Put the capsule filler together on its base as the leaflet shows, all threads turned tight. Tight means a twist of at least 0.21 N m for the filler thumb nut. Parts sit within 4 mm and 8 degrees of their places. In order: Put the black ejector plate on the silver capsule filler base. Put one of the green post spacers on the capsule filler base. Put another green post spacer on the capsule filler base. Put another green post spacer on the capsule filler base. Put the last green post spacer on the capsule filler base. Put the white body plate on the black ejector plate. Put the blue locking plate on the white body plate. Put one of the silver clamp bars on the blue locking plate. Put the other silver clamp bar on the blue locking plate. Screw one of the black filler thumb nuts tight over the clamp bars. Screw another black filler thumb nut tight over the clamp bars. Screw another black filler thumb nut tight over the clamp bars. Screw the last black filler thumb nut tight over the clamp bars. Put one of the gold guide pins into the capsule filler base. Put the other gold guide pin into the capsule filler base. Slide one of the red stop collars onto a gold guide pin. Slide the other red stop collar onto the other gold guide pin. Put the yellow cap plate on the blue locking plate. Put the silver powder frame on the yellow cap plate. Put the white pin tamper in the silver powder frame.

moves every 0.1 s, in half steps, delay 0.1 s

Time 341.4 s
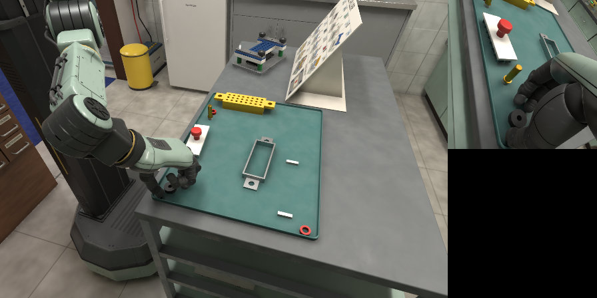C542 R471616347500600500583500556036t520529649i531584650m508584650r487548580e420552406

Rt499504500i500496500m500496500
Rt499506500i500495500m500495500
Ri500495500
Rt499506500i500494500m500494500
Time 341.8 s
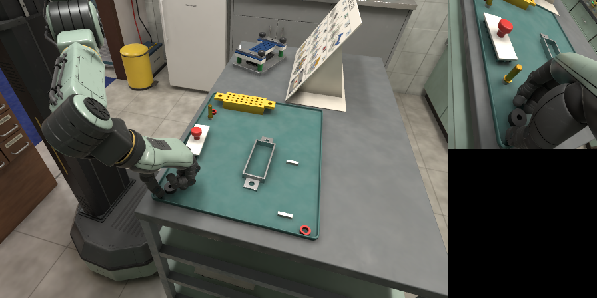C542 R471616347500600500583501556031t520530649i531580650m508580650r487548580e420551406

Rt500507500i500495500m500494500
Ri500494500m500494500
Rt500508499i500494500m500494500
Rt499504499i500497500m500499500
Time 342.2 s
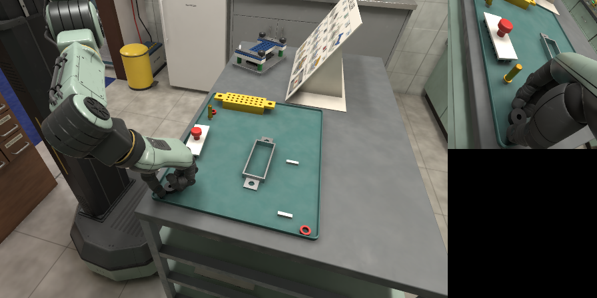C542 R471616347499600499583501556022t520533650i531575650m508574650r487548580e420551406

Rt500508498i500498499m500498499r500500499
Rt500512497i499497498m500497498r500500497
Rt501515496i499496498m500495497r500500496
hold
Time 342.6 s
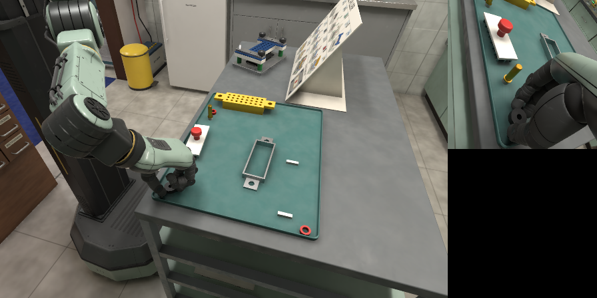C542 R471616347499600500583501556020t520535649i531574650m508573650r487548578e420551406

R501498502i499495499r500500496
R501484504
R502464507i499494498m499494498r500500497
R504446509t501512497r500501497
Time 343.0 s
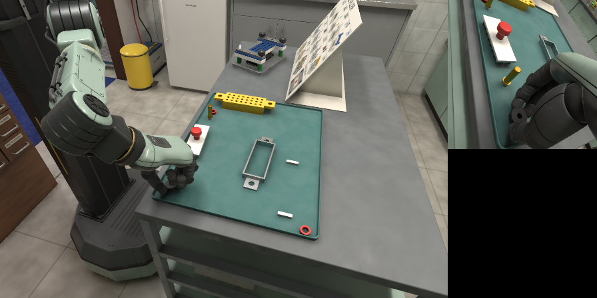C542 R471614347500600500583500556019t520536649i531575650m508574650r487548573e420552406

R504438517
R507440529i499493498r500501497
R513450546502498500500
R521464565502496500500t502512497r500501497
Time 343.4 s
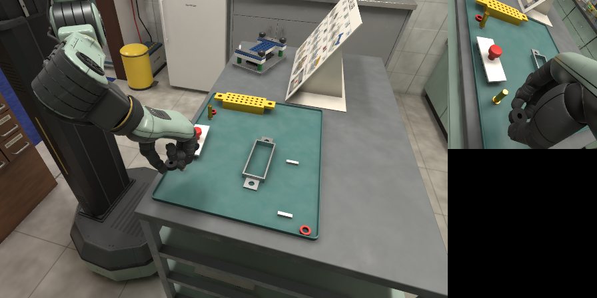C542 R473601352500600499583500556018t519536649i531574650m508572649r487550570e419553410

R525478584500496500500
R528482595500496500500
R529482600502494500500m500497499r500502499
R529484602502494500500
